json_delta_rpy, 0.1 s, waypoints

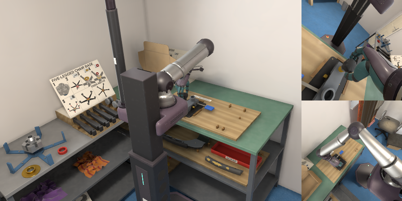R 479 166 935, -1 0 -100, -100 -6 1, 55, tips 15 12 124, 23 82 125, 7 82 126, -10 40 66, -21 39 60. Base. Camera -884 -801 1853, 63 60 -49, 64 -76 -9

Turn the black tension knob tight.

{"arm": {"position": {"x": -0.4, "y": 0.0, "z": -0.3}, "rotation": {"roll": -0.1, "pitch": 0.1, "yaw": -5.0}, "grip": 0.40, "thumb": {"thumb_x": 0.0, "thumb_y": 10.0, "thumb_z": 0.0}, "index": {"index_x": 0.0, "index_y": -10.0, "index_z": 0.0}, "middle": {"middle_x": 0.0, "middle_y": -6.0, "middle_z": -1.0}, "ring": {"ring_x": 0.0, "ring_y": 0.0, "ring_z": 0.1}, "little": {"little_x": 0.7, "little_y": -0.2, "little_z": -0.4}}, "base": {"forward": -0.5, "left": 0.4, "turn_left": 0.0}}
